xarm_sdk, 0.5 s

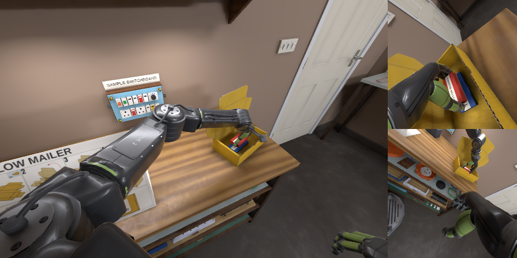R 331 -238 131, 1 1 -100, 64 77 2, 63, tips 15 8 125, 21 86 125, 4 86 125, -13 86 121, -27 88 109. L 695 126 54, 6 20 -98, -96 29 0, 85, tips 16 3 125, 21 -97 125, 4 -97 125, -12 -96 122, -28 -93 108. Base. Head 31 40. Camera 97 42 592, 65 40 -65, 52 -85 0
right.set_servo_cartesian([330.5, -237.6, 130.8, 179.0, 0.0, 140.0])
right.set_gripper_position(555)
right.move_thumb(14.8, 8.0, 124.9)
right.move_index(21.0, 85.8, 125.4)
right.move_middle(4.0, 85.7, 125.3)
right.move_ring(-12.6, 86.2, 121.3)
right.move_little(-27.2, 88.4, 109.4)
left.set_servo_cartesian([694.9, 125.6, 53.6, -179.9, 12.2, -106.9])
left.set_gripper_position(752)
left.move_thumb(15.6, 2.9, 124.6)
left.move_index(20.8, -97.0, 125.3)
left.move_middle(3.6, -97.0, 125.3)
left.move_ring(-12.4, -96.3, 121.7)
left.move_little(-28.0, -92.9, 107.7)
base.move(0.0, 0.0, 0.0)
head.move(31.4, 40.1)

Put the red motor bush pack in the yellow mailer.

right.set_servo_cartesian([330.1, -237.5, 131.1, 179.0, 0.0, 140.0])
right.set_gripper_position(556)
right.move_thumb(14.8, 8.3, 124.8)
right.move_index(20.8, 86.1, 125.3)
right.move_middle(4.0, 85.8, 124.8)
right.move_ring(-12.6, 86.4, 121.3)
left.set_servo_cartesian([695.0, 125.8, 36.6, -179.8, 12.3, -106.8])
left.set_gripper_position(623)
left.move_thumb(14.7, -18.1, 125.7)
left.move_index(20.5, -86.0, 127.2)
left.move_middle(3.8, -89.1, 125.3)
left.move_ring(-11.7, -92.4, 122.5)
left.move_little(-28.1, -92.8, 107.8)
base.move(0.1, 0.0, 0.0)
